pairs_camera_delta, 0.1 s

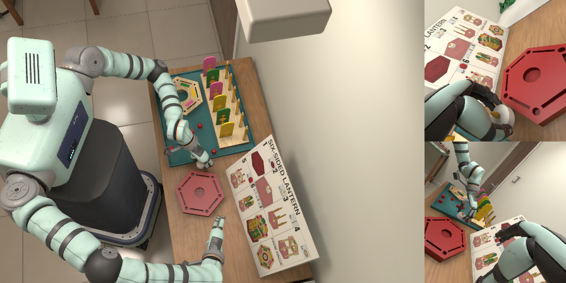R 11 296 1222, 3 7 100, 29 -96 6, 81, tips 13 -10 103, 18 89 104, 3 90 105. L -43 83 1450, -1 39 92, -87 -46 18, 31, tips 13 -16 104, 20 -60 105, 5 -61 105. Base. Camera 1439, 2 -39 -92

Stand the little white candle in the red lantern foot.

R: position x=+0 y=+0 z=+0 index index_x=+0 index_y=+0 index_z=+0 | L: position x=-2 y=+43 z=-23 rotation rx=-0.4 ry=+3.8 rz=+8.1 grip=-15 thumb thumb_x=+1 thumb_y=-17 thumb_z=-4 index index_x=+0 index_y=+8 index_z=-2 middle middle_x=+0 middle_y=+9 middle_z=-3 | base forward=+0 left=+0 turn_left=+0.0
